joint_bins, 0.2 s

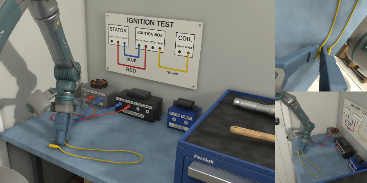R joints -26 48 102 1 51 -88, 448 205 812, -33 -14 -93, -86 -36 36, 9. Torso joints 182. Base. Camera -113 -529 1351, 76 54 -36, 59 -81 3

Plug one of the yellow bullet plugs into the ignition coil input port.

132 116 133 128 130 136 19 128 128 128 128
